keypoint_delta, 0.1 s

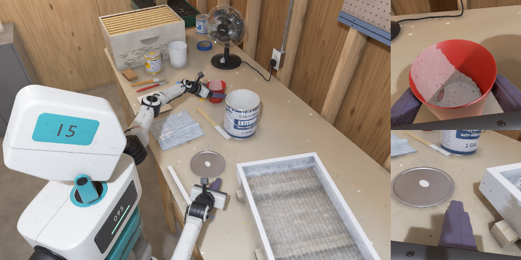R 68 1000 746, 31 47 83, 94 0 -35, 0. L 108 1012 1398, 73 50 47, 55 -1 -84, 97. Camera 1057, -2 68 73, 100 3 0

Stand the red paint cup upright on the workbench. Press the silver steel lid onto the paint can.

R501501501499500500499500500 L500505500493502510506500491
